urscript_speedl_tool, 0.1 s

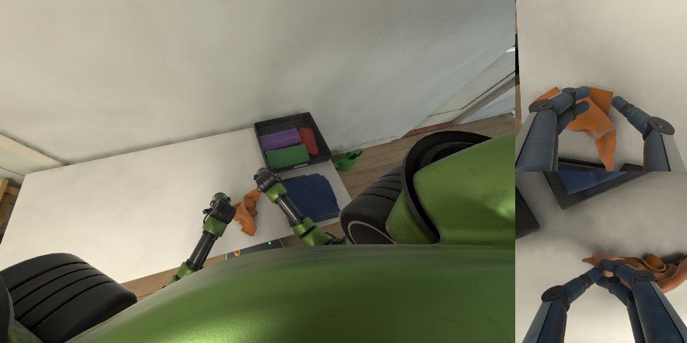R 17 863 329, -10 99 -3, 3 -3 -100, 0, tips 0 -7 144, 12 6 147, -12 -2 144. L -159 854 206, 0 100 0, -43 0 91, 30, tips 0 24 145, 12 -23 146, -12 -23 146. Base. Camera 955, 0 90 44, 100 0 0

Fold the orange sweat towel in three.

speedl(in_tool([0.016, 0.050, -0.020, 0.00, 0.00, 0.00]), a=5) # right
rq_move(255) # right
set_thumb([0.000, 0.000, 0.000]) # right
set_index([0.000, 0.000, 0.000]) # right
set_middle([0.000, 0.000, 0.000]) # right
speedl(in_tool([-0.017, 0.015, 0.030, 0.00, 0.00, 0.17]), a=5) # left
rq_move(203) # left
set_thumb([0.000, -0.039, -0.010]) # left
set_index([0.000, 0.034, -0.012]) # left
set_middle([0.000, 0.024, -0.012]) # left
set_base([0.000, 0.000, 0.00])
